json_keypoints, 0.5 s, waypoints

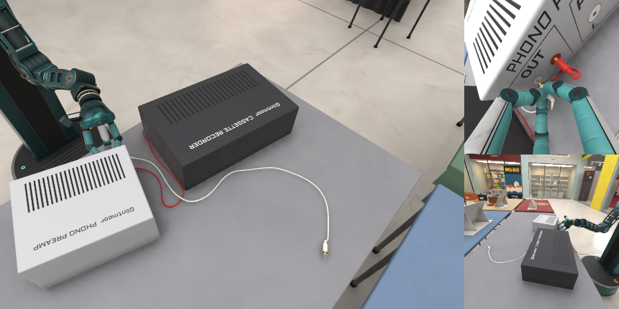R 686 -45 862, 65 -31 -69, -69 14 -71, 0, tips 0 2 145, 10 6 152, -10 6 151. Base. Camera 1257 -257 1563, -35 50 -79, 78 63 6
{"arm": {"points": [607.8, -7.7, 945.3, 692.7, -46.9, 869.5, 679.0, -44.1, 855.3], "thumb": [0.0, 1.8, 145.2], "index": [10.0, 5.8, 151.6], "middle": [-9.8, 5.6, 151.1]}, "base": [0.0, 0.0, 0.000]}

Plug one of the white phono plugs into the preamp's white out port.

{"arm": {"points": [619.6, -12.5, 945.4, 717.2, -54.2, 882.7, 678.7, -46.1, 842.6], "thumb": [0.0, 17.8, 132.2], "index": [-26.9, -15.2, 115.6], "middle": [26.2, -15.3, 116.1]}, "base": [-0.1, 0.0, 0.000]}
